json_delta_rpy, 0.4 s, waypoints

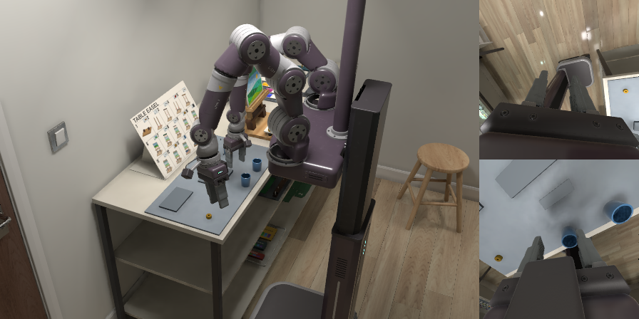R 380 -125 917, 1 1 -100, -39 -92 -1, 60. L 192 412 1159, -25 9 -96, 84 -48 -27, 40. Base. Camera -347 1484 2112, 33 -76 -56, -91 -40 0

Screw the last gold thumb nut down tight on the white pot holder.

{"right": {"position": {"x": -0.4, "y": 81.9, "z": -5.9}, "rotation": {"roll": 0.0, "pitch": -0.1, "yaw": 25.7}}, "left": {"position": {"x": 0.0, "y": 0.2, "z": -0.1}}, "base": {"forward": 0.0, "left": 0.2, "turn_left": 0.0}}
